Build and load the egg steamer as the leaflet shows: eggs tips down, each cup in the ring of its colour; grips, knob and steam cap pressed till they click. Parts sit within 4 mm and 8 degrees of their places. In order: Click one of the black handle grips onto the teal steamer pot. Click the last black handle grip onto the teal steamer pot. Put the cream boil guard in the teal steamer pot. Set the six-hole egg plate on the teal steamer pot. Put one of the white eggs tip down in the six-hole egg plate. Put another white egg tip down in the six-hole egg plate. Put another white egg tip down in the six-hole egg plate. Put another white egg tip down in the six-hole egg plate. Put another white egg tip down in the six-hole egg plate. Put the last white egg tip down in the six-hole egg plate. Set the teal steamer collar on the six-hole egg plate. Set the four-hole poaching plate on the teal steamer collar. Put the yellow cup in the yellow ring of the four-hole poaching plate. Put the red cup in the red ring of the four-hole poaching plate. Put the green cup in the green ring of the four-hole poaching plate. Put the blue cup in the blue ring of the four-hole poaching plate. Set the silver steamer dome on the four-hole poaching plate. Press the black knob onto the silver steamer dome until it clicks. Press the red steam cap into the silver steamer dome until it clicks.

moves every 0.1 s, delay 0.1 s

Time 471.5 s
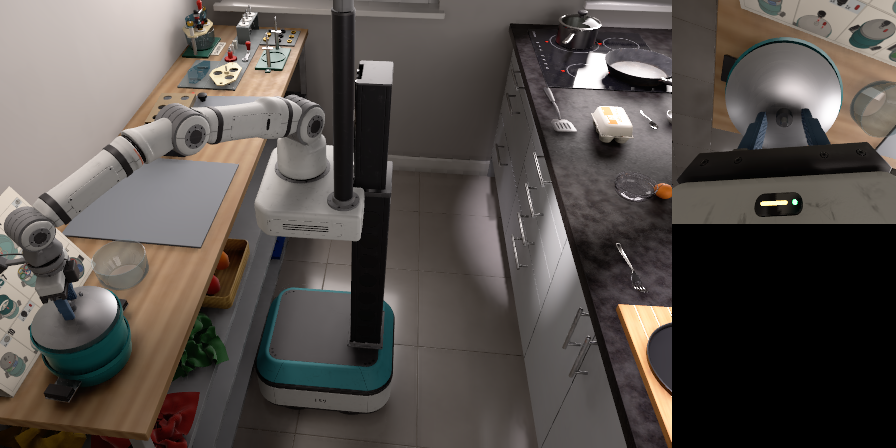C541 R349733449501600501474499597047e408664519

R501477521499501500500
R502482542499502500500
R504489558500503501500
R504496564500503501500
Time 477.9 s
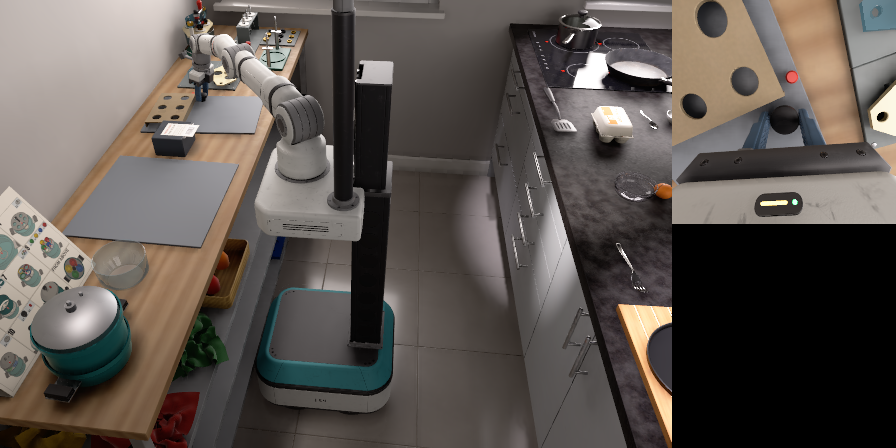C541 R359771757483598506537500593037e417696676

hold
hold
hold
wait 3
R500490498
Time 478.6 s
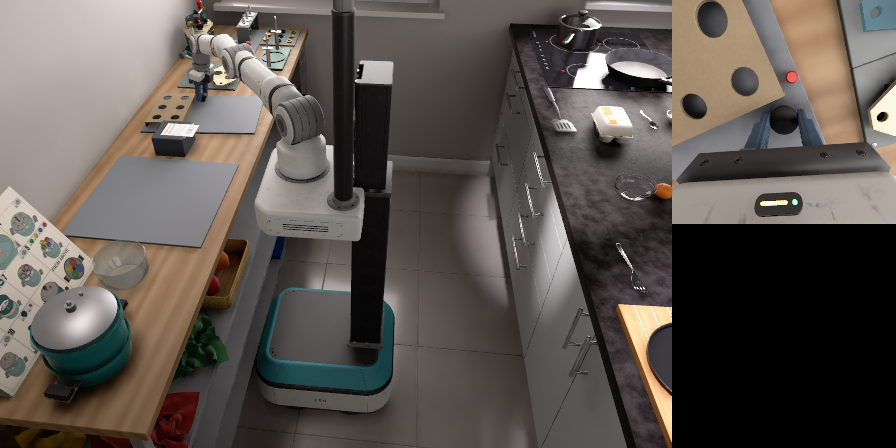C541 R359771757483598506537500593036e417696676

R500480493
R499476481
R499478470
R499479461
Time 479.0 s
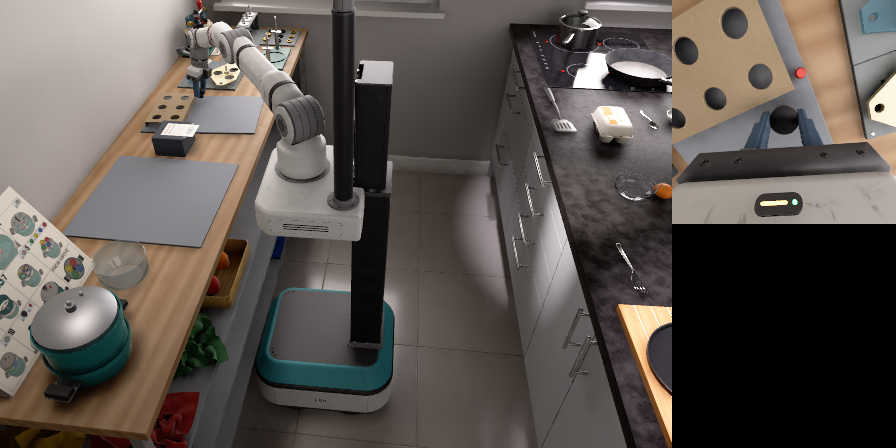C541 R359763750483598507537500593036e417675672

R499479449
R498480440
R498482436
R499485436
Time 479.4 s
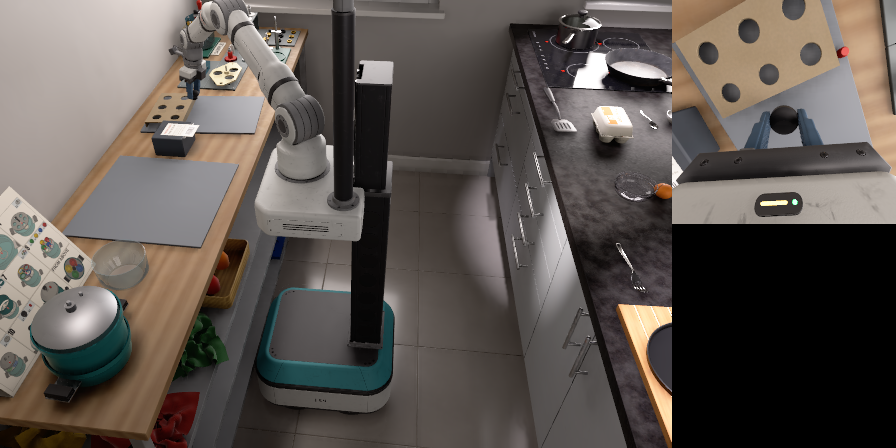C541 R358755729483598507538500593036e417654662

R499486436
R498487435
R498487435
R498487436
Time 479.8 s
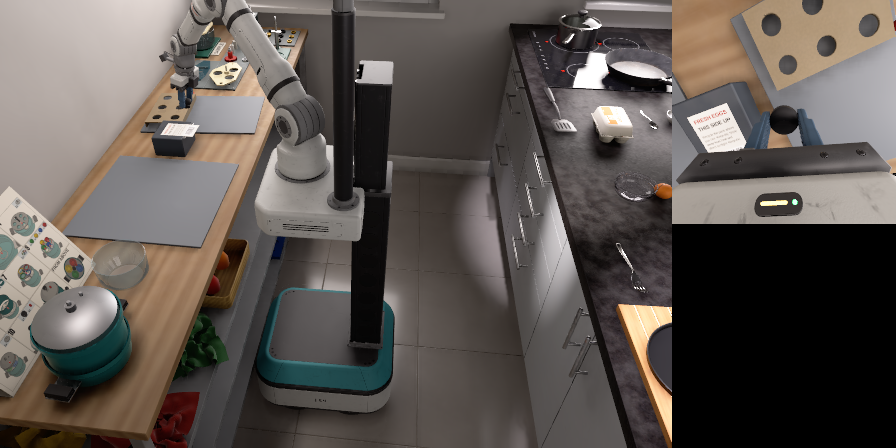C541 R357749701483598507538500593036e417635646

R498488436
R497488436500499500500
R497488436
R498488436
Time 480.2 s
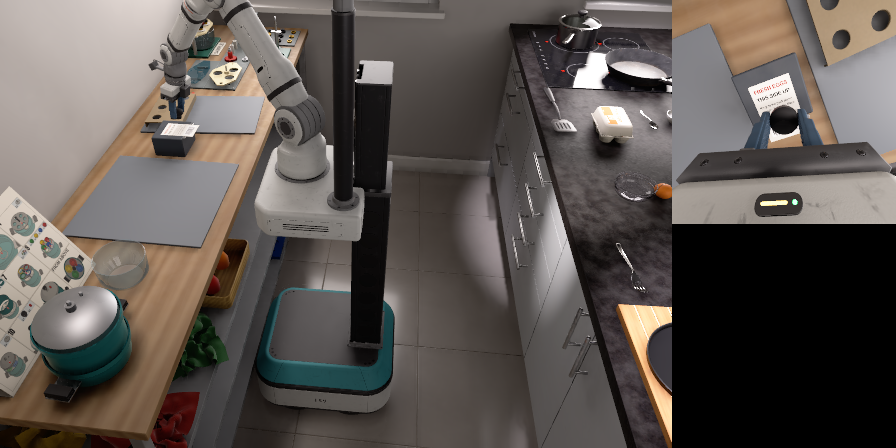C541 R356743670483598508537499593036e420620626

R498488437
R497489437
R497489436
R497489436
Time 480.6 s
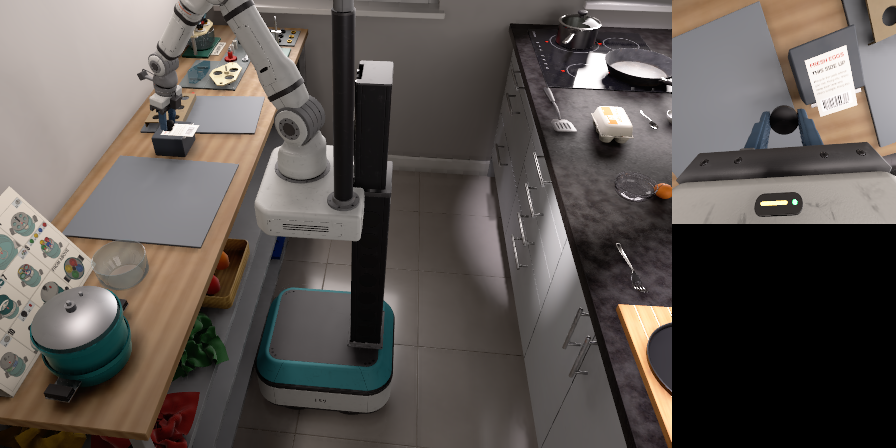C541 R355739645483598507537499593036e423615614

R497489436
R497489437
R497489437
R497490436499499500500
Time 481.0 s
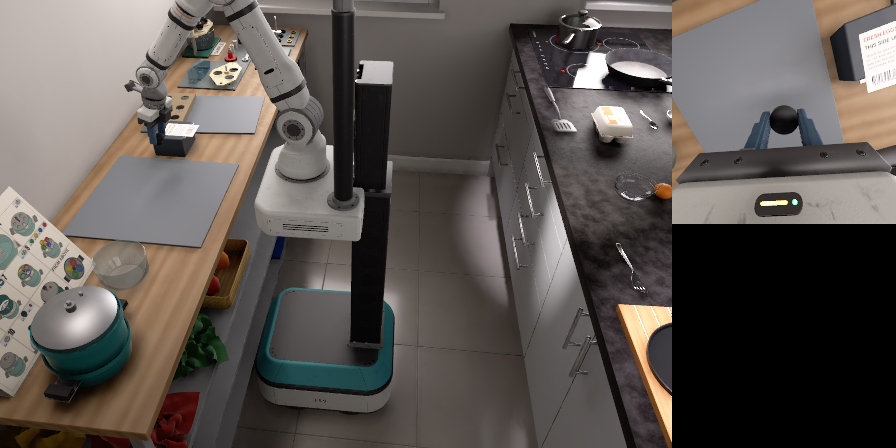C541 R354734617483598507537499593036e427610600

R497490436
R496490436
R495490436
R496491436
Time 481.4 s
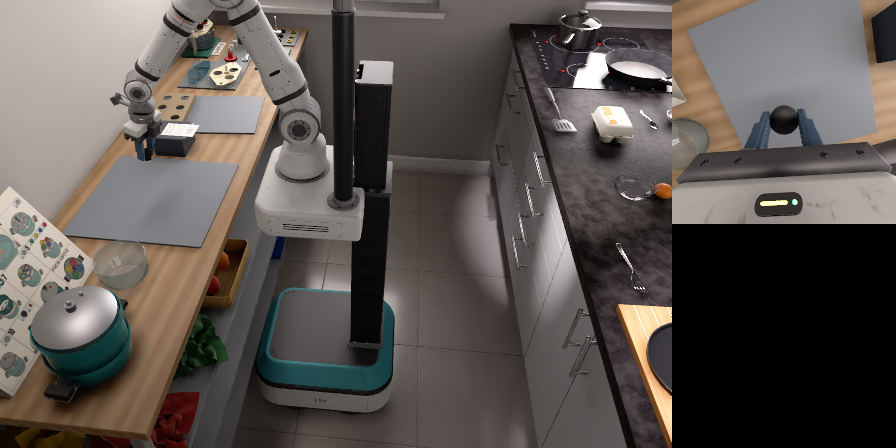C541 R353729589483598507536500593036e431607589

R496491435
R496491435
R496491435500500500500
R496491436
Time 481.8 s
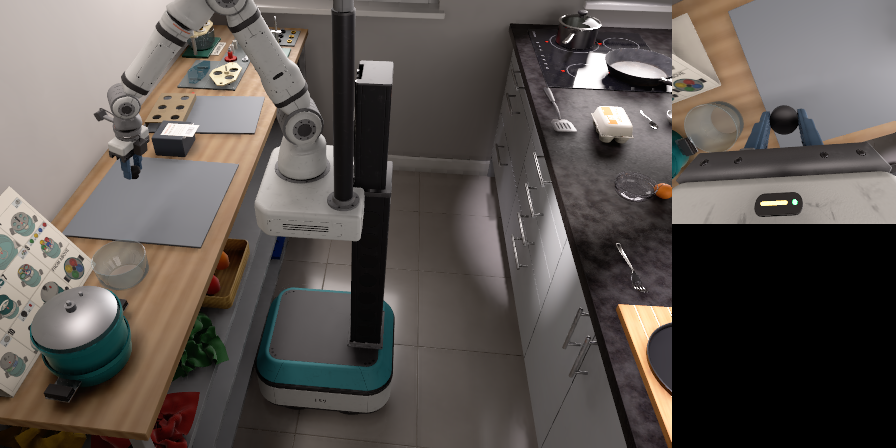C541 R353725561483598507536500593036e431608579

R496491435
R496492435
R495493435
R496493435
